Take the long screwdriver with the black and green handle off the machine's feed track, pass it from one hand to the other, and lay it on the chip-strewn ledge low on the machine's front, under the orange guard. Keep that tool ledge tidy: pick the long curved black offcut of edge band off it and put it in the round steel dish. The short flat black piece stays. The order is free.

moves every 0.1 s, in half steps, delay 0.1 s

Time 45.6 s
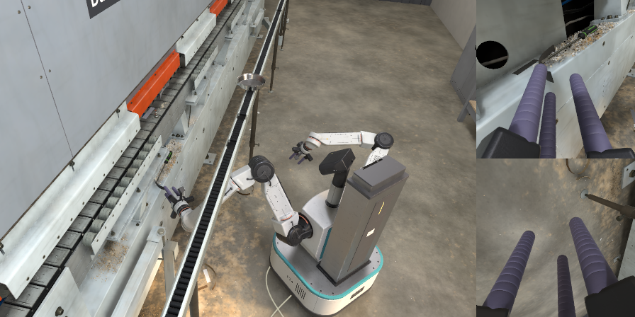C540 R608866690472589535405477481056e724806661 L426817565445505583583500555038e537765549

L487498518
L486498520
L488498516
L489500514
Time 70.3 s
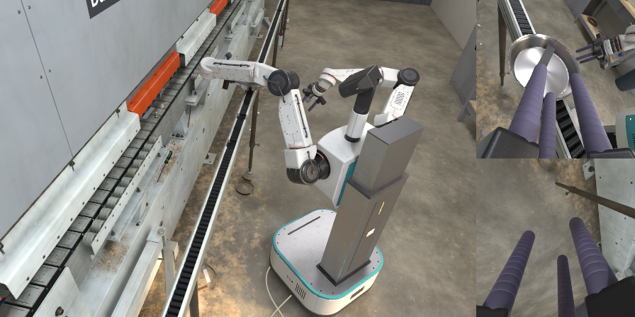C540 R608766690472589535405477481056e724706661 L518713668570544556569440461038e553671575

L464464467508504507515e472500484
L459450464513510513500e463500476
L458440461520514517507e458500473
L464446467519512516500
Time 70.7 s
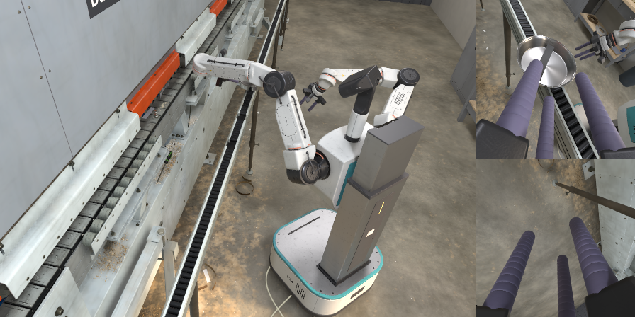C540 R608766690472589535405477481056e724706661 L511705662570544556571446454053e548670570

L473460475514508511500
L488478486
L497492494502502501500
hold
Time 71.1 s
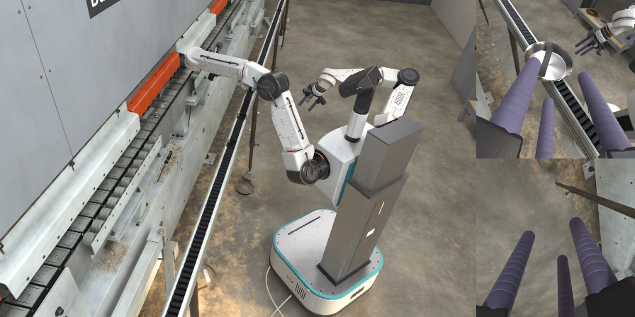C540 R608766690472589535405477481056e724706661 L504697656570544557572458445060e542670565

hold
hold
hold
hold
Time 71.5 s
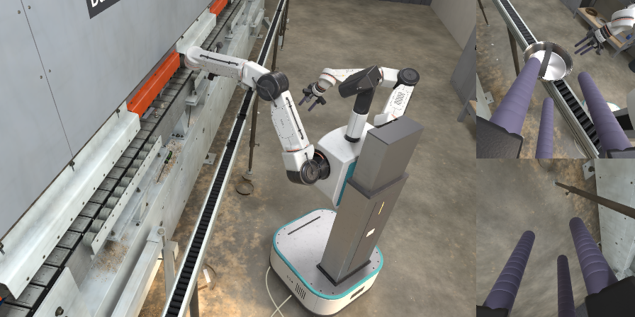C540 R608766690472589535405477481056e724706661 L504697656570544556572458444060e542670565

hold
hold
hold
hold
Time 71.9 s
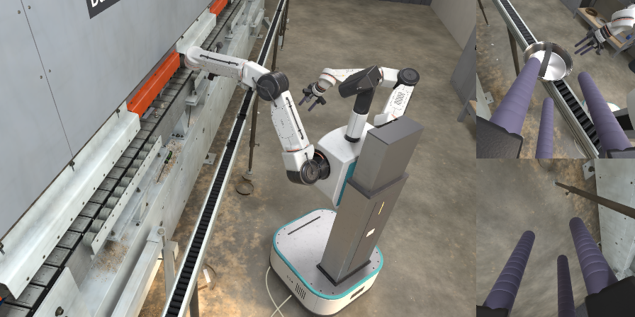C540 R608766690472589535405477481056e724706661 L504697656570544556572458444060e542670565

done
